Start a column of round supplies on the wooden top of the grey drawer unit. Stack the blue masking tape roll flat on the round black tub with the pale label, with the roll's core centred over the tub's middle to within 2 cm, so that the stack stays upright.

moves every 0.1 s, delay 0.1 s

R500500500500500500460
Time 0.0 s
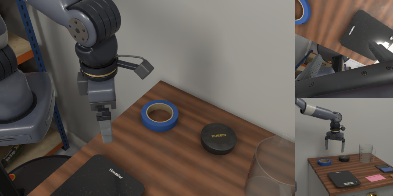C543 R477616352500600500513500401110e410526395

R502502503500501499460
R506506509500502497460
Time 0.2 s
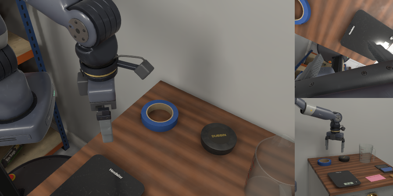C543 R477616352500600500513500401098e410526395

R512512517500504494460
R519518526500507491461
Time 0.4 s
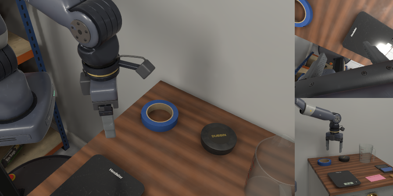C543 R480619356505600499510499400080e410526396

R524522533500509488500
R526524536500510486500
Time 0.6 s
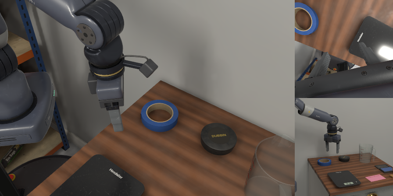C543 R485623363513599499503498400062e410525398

R527526537501510486500
R527526537501509487500
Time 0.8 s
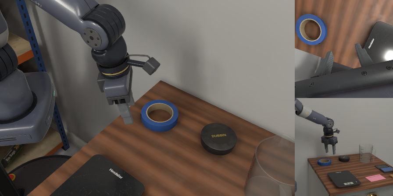C543 R491629371523597497495499400050e411526399

R526527535500507490500
R523527531500505493500
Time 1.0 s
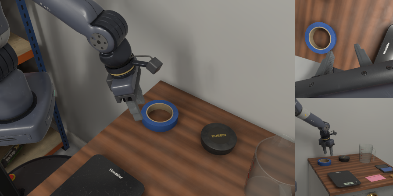C543 R498637381531595495489499401050e415526400

R518523523501503496500
R512516515
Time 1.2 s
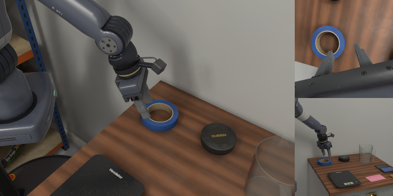C543 R501641385533594495487500401050e420528401

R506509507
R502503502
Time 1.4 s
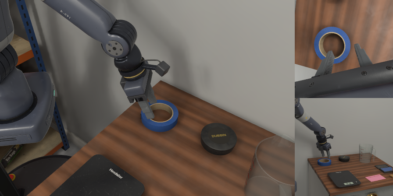C543 R503643387534594496487500401050e422529401

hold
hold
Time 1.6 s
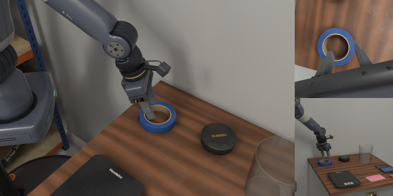C543 R503643387534594496487500401050e423529401

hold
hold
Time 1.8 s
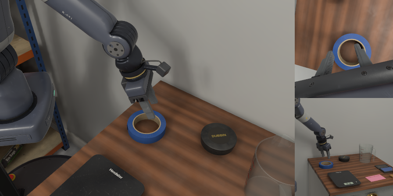C543 R503643387534594496487500401050e423529401

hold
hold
